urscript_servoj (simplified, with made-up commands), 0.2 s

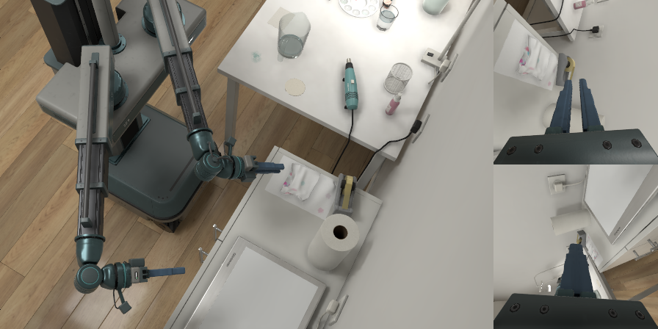R joints 56 109 109 71 -96 -165, 567 -541 1034, 72 61 -33, -43 2 -90, 0. L joints -45 110 112 -64 -87 -1, 652 -124 1008, 66 60 -44, 33 30 90, 12. Torso joints 625. Camera 811 -786 2423, -16 40 -90, 87 49 6
right: servoj([0.9805, 0.109, 0.109, 1.2339, -1.6732, -2.8818])
right: rq_move(255)
left: servoj([-0.7783, 0.110, 0.112, -1.1120, -1.5220, -0.0208])
left: rq_move(217)
set_torso([0.625])

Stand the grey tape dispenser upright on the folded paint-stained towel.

right: rq_move(254)
left: servoj([-0.7482, 0.107, 0.109, -1.0549, -1.4579, -0.0481])
left: rq_move(201)
